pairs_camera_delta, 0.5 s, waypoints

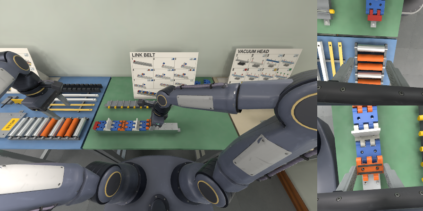R -37 93 561, -33 57 76, 1 -80 60, 55. L -438 21 484, 0 60 80, -4 80 -60, 67. Base. Head 0 53. Camera 590, 0 -60 -80

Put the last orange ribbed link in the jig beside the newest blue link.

R: position x=+0 y=+7 z=+9 rotation rx=+0.0 ry=+0.0 rz=-0.1 grip=-11 | L: position x=+0 y=+0 z=+0 rotation rx=+0.0 ry=-0.1 rz=+0.0 | base forward=+0 left=+0 turn_left=+0.1 | head pan=+0.2 tilt=-0.1
